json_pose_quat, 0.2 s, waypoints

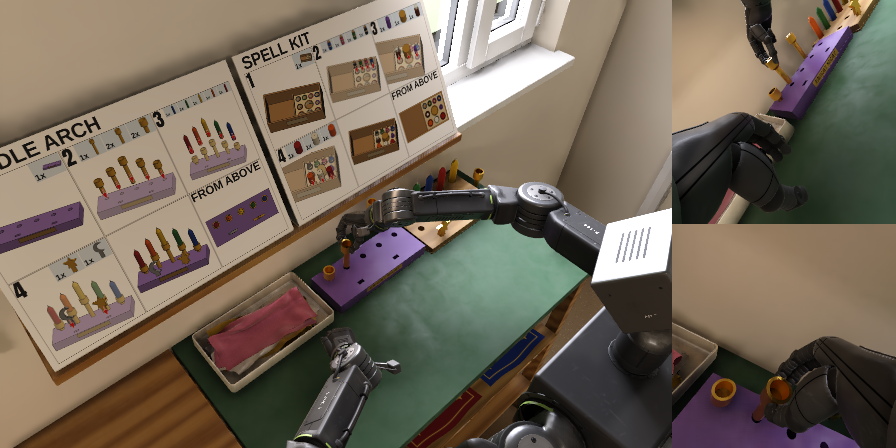R 665 5 115, 3 25 -97, 100 -9 1, 21, tips 12 21 104, 20 56 105, 5 55 105, -8 36 47, -18 35 43. L 467 187 69, 15 -8 -99, -88 45 -17, 38, tips 13 -14 105, 18 -64 105, 3 -64 105, -10 -65 102, -23 -67 92. Base. Camera 19 597 1091, 53 -45 -72, -65 -76 0
{"right": {"position": [0.665, 0.005, 0.115], "rotation": [0.084, -0.732, -0.669, -0.098], "gripper": 0.021, "thumb": [0.012, 0.021, 0.104], "index": [0.020, 0.056, 0.105], "middle": [0.005, 0.055, 0.105], "ring": [-0.008, 0.036, 0.047], "little": [-0.018, 0.035, 0.043]}, "left": {"position": [0.467, 0.187, 0.069], "rotation": [0.045, -0.518, 0.851, -0.072], "gripper": 0.038, "thumb": [0.013, -0.014, 0.105], "index": [0.018, -0.064, 0.105], "middle": [0.003, -0.064, 0.105], "ring": [-0.010, -0.065, 0.102], "little": [-0.023, -0.067, 0.092]}, "base": [0.000, 0.000, 0.000]}

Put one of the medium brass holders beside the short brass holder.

{"right": {"position": [0.666, 0.004, 0.113], "rotation": [0.089, -0.731, -0.668, -0.101], "gripper": 0.006, "thumb": [0.014, 0.036, 0.100], "index": [0.019, 0.049, 0.103], "middle": [0.005, 0.049, 0.103]}, "left": {"middle": [0.003, -0.065, 0.105], "ring": [-0.010, -0.064, 0.102]}}
